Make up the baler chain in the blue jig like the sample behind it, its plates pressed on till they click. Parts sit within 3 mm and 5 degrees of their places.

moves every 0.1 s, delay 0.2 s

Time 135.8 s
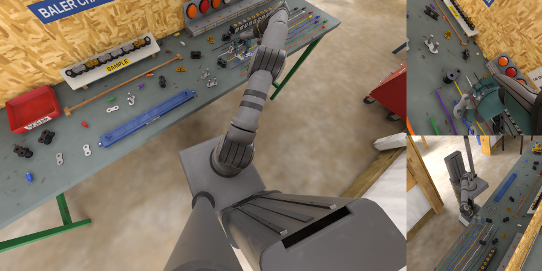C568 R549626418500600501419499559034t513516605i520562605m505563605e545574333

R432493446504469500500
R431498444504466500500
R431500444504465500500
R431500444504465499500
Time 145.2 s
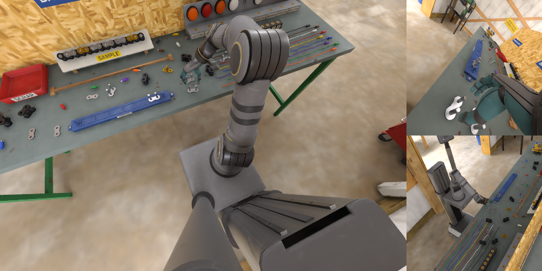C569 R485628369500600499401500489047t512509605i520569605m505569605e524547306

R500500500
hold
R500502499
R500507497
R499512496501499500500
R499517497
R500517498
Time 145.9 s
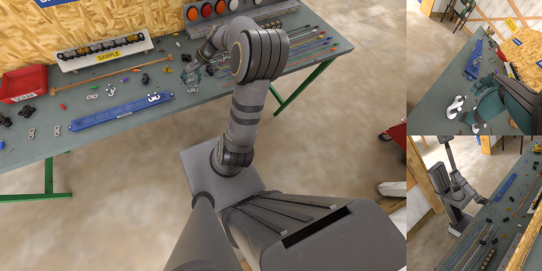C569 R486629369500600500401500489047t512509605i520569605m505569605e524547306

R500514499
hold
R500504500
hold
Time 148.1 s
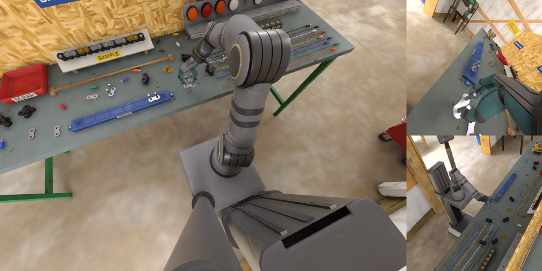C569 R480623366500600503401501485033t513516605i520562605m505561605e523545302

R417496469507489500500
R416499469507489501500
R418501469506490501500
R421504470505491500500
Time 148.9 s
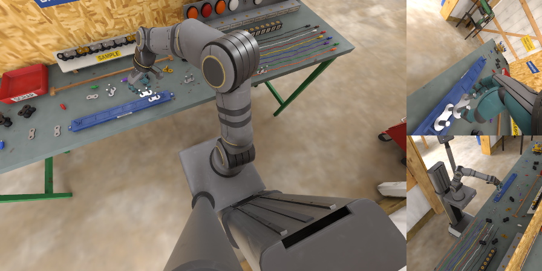C569 R430620348500599515407505465033t513516605i520561605m505561605e509547304

R497520499
R500511500
hold
hold
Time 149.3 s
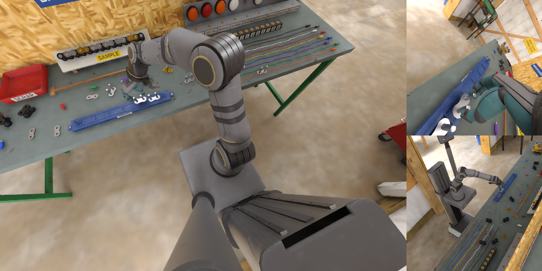C569 R424628346499599516407505463033t513516605i520561605m505561605e506550308

hold
hold
R501501500502499500500
R501503500504497500500
R501505500
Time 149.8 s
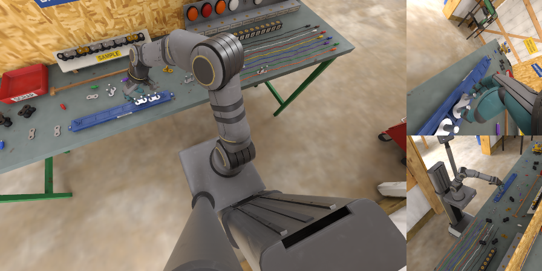C569 R424629346499599516407505463033t513516605i520561605m505561605e506551308

R501505500
R501503498501500500500
R500501497500501500500
R500500498496501500500
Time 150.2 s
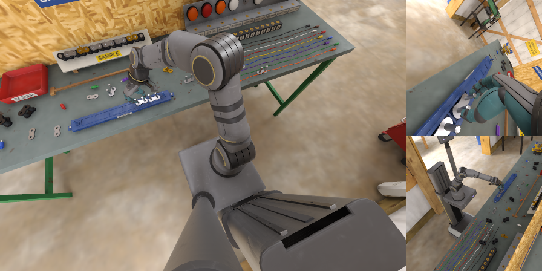C569 R424631346498598520408506460033t513516605i520561605m505561605e505550308

R500501501492501500500t500508499i500497500
R500501504489501499500
R500501506487500499500
R500501505490500499500
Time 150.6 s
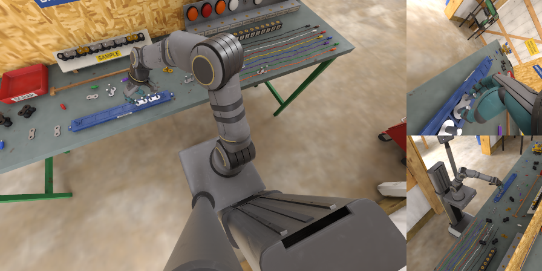C569 R424631345499599515408505461033t512515605i520561605m505561605e505551309

hold
hold
hold
hold
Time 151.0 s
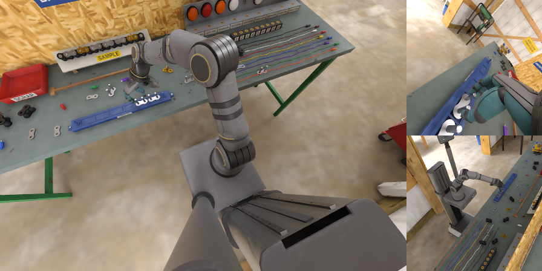C569 R424631346499600505408502461033t512516605i520561605m505561605e504554312

Rt501504500i500499500m500498500
Rt500499500i500499500m500499500
R501499500i500501500m500501500
R501497500t500499500i500502500m500502500
R501489500t500498500i500503500m500503500
R503481502t500497500i500503500m500503500
R514478510500499500500t500495500i500506500m500506500
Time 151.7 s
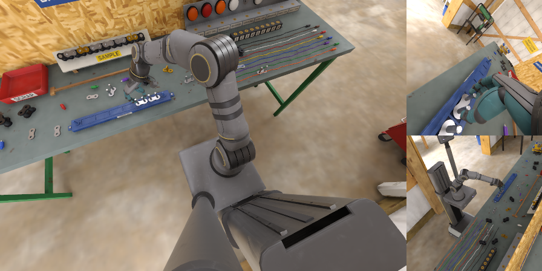C569 R424631346500600505408502461035t512514605i521562605m505562605e504554313

R530482520499499500500t501497500
R547488533499498500500i499504500m501504500
R559494541498498500500m501501500
R565497545498497500500
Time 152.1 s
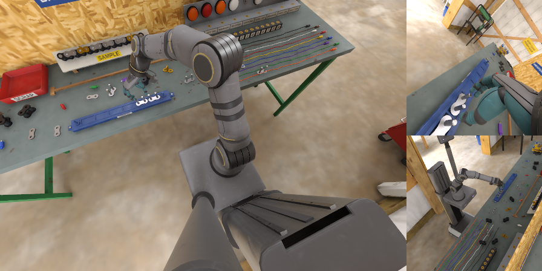C569 R427626348500600505408502460045t512510605i521568605m505568605e506552311

R568499547498497499500
R569500547498496499500
R569500547498496499500
R567501545498497500500
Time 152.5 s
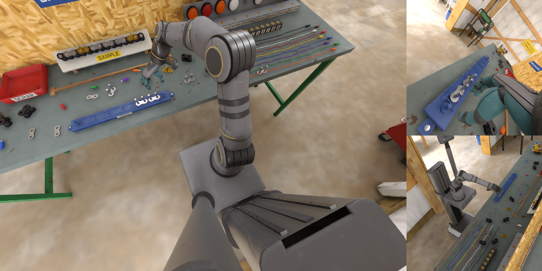C569 R446624362499600503409501458047t513510605i520569605m506569605e513553314

R563502543498497500500
R555504537
R545507530
R531510520
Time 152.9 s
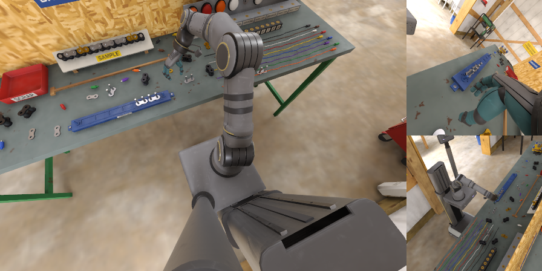C569 R470624378499600501411500454047t513510605i520569605m506569605e521559323

R518511512
R508509505
R503505502
hold
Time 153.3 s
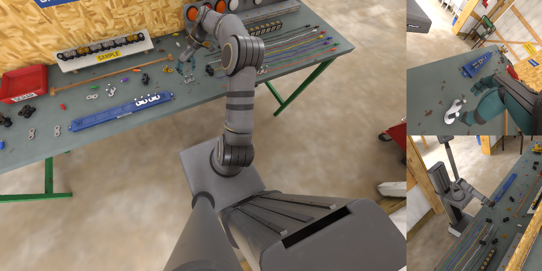C569 R480627384500600500411500454047t513510605i520569605m506569605e523562326

hold
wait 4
R499499499
hold
hold
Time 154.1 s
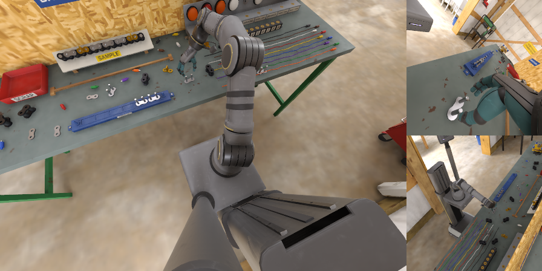C569 R481628384500600500411500454047t513510605i520569605m506569605e523562326

R500500500
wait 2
R501504501499499499500
R501509501
R501515501
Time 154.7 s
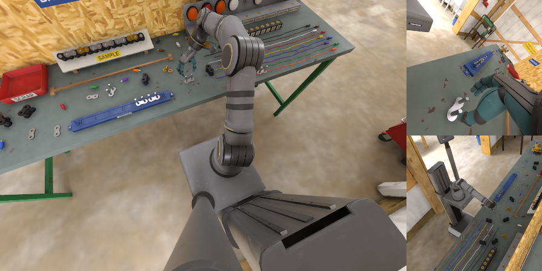C569 R480628384500600500411500454047t513510605i520569605m506569605e523562326

R501517501
R500515500
R500511500
R500507500
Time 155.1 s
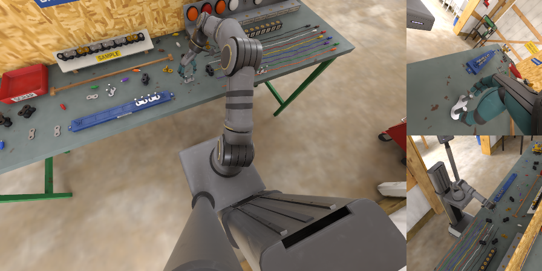C569 R480633385501600499412500453047t513510605i520569605m506569605e523564328

hold
hold
hold
hold
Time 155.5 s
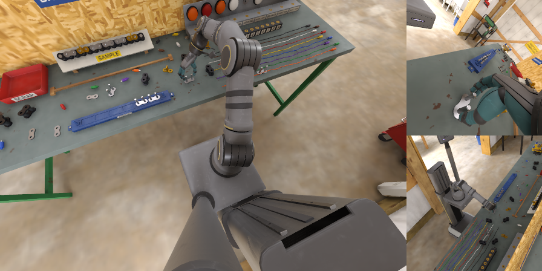C569 R480635384501600499412500453047t513510605i520569605m506569605e523565328

Rt500505500i500495500m500495500
hold
Rt500505500i500495500m500495500
Rt500504500i500495500m500495500
Rt500501500i500499500m500499500
Rt500504499i500498499m500498499
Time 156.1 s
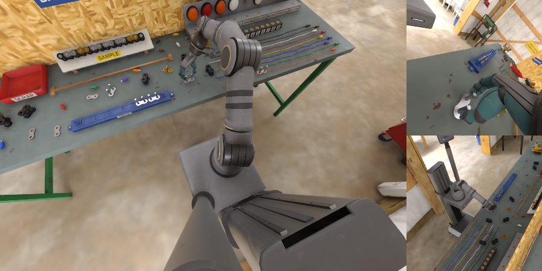C569 R480635384501600499412500453038t513514605i520565605m506564605e523565328

Rt500508499i500497500m500498499
Rm500497499
R500493500t500508499i500496500m500496500
R500483500i499495499m500495499
R495469497501500500500t501508499i499494499
R486457491
